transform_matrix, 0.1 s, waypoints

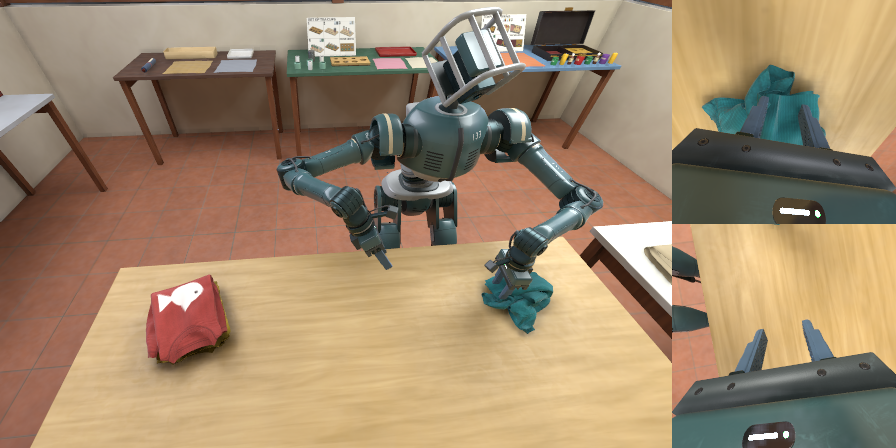R 436 -286 193, 16 50 -85, 98 1 18, 50. L 476 82 49, -1 1 -100, -99 11 1, 43. Base. Camera 956 -481 842, -71 8 -70, 11 99 1
right matrix: -0.097 0.983 0.155 0.436 0.864 0.006 0.504 -0.286 0.494 0.183 -0.850 0.193; gripper: 0.050
left matrix: -0.110 -0.994 -0.008 0.476 -0.994 0.110 0.006 0.082 -0.005 0.009 -1.000 0.049; gripper: 0.043
base: 0.000 0.000 0.000

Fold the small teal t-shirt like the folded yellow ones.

left matrix: -0.110 -0.994 -0.008 0.476 -0.994 0.110 0.006 0.082 -0.005 0.009 -1.000 0.048; gripper: 0.042
